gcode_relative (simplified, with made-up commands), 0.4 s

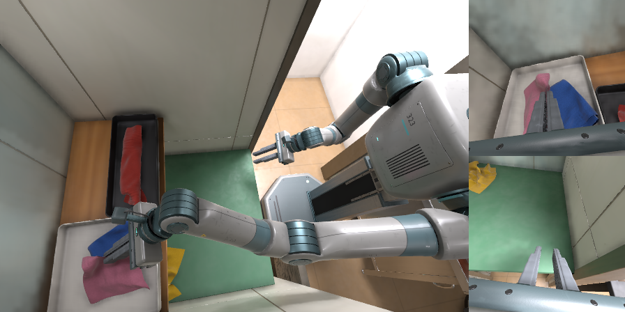R 464 -158 933, 67 -6 -74, -9 -100 0, 26. L 947 179 1212, 70 22 -68, 13 -97 -19, 3. Base. Camera 723 210 1850, -16 -38 -91, -98 14 12

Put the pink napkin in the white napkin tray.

T2 G91 G1 X3.1 Y-18.5 Z-19.1 A5.4 B0.1 C0.0 S4.3
